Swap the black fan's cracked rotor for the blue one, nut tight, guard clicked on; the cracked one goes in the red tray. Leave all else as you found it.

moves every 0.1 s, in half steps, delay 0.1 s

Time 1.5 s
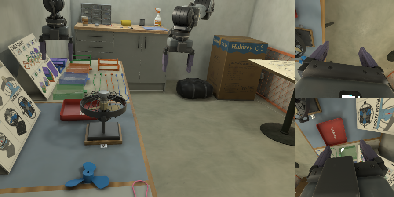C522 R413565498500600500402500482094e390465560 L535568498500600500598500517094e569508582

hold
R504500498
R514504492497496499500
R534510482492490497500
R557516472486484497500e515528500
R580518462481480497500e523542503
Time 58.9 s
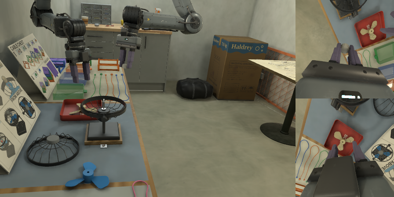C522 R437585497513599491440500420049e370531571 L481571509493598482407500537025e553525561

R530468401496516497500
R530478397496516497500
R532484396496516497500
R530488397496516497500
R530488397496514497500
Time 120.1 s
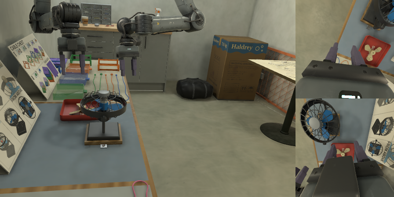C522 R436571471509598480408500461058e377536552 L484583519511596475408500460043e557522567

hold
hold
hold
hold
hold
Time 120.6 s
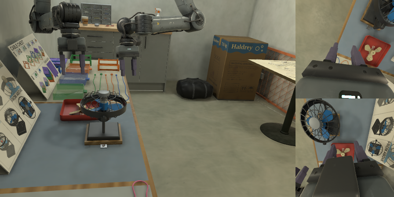C522 R436571471509598480408500461058e377536552 L484583519511596475408500460043e557522567

done
